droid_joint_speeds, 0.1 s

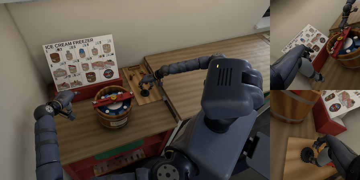R joints 57 67 -87 98 66 -28 9, 515 -313 71, 0 0 -100, 86 50 0, 36, tips 15 21 124, 23 72 125, 6 73 125, -10 40 66, -21 39 59. L joints 78 50 -79 80 123 -48 -51, 633 178 297, 15 -30 -94, -41 85 -34, 68, tips 15 10 123, 15 -103 124, 6 -43 75, -10 -41 66, -22 -40 59. Torso joints 725. Base. Camera 101 396 1063, 36 -51 -78, -76 -64 6

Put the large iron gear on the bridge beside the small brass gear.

[0.08, -0.13, -0.33, -0.21, -0.10, 0.27, 0.11, 0.63, 0.000, 0.000, 0.000, 0.000, 0.000, 0.000, 0.000, 0.000, 0.000, 0.000, 0.000, 0.000, 0.000, 0.000, 0.000, 0.00, 0.00, 0.00, 0.00, 0.00, 0.00, 0.00, 0.29, 0.000, 0.000, 0.000, 0.000, 0.000, 0.000, 0.000, 0.000, 0.000, 0.000, 0.000, 0.000, 0.000, 0.000, 0.000, -0.002, 0.000, 0.000, 0.00]
